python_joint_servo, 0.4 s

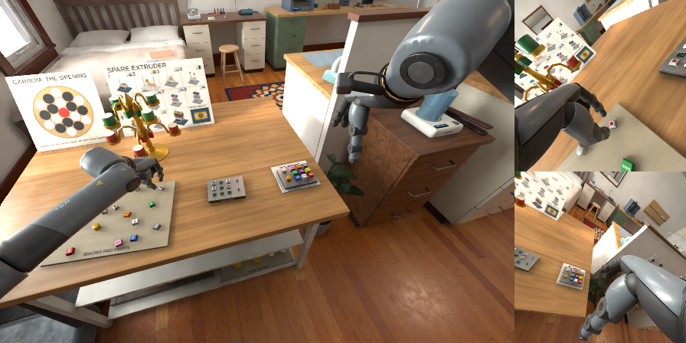R joints 58 70 -24 118 -110 97 -129, 493 -154 1142, 0 0 -100, 100 0 0, 96, tips 17 -13 122, 29 106 123, 6 107 125, -18 107 121. L joints 9 61 -19 103 43 -53 28, 591 392 850, 3 -1 -100, -100 2 -3, 9, tips 16 -29 123, 25 -64 125, 6 -44 75, -13 -40 67. Torso joints 649. Camera 131 6 1405, 69 5 -72, 7 -100 0
right.servo_j([1.016, 1.223, -0.420, 2.064, -1.924, 1.697, -2.253])
right.gripper.move(0.096)
right.move_thumb(0.017, -0.013, 0.122)
right.move_index(0.029, 0.106, 0.123)
right.move_middle(0.006, 0.107, 0.125)
right.move_ring(-0.018, 0.107, 0.121)
left.servo_j([0.152, 1.056, -0.330, 1.797, 0.753, -0.916, 0.488])
left.gripper.move(0.009)
left.move_thumb(0.016, -0.029, 0.123)
left.move_index(0.025, -0.064, 0.125)
left.move_middle(0.006, -0.044, 0.075)
left.move_ring(-0.013, -0.040, 0.067)
torso.move(0.649)

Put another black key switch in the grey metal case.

left.servo_j([0.149, 1.044, -0.341, 1.780, 0.737, -0.897, 0.483])
left.move_index(0.025, -0.065, 0.125)
left.move_middle(0.006, -0.044, 0.074)
left.move_ring(-0.013, -0.040, 0.066)
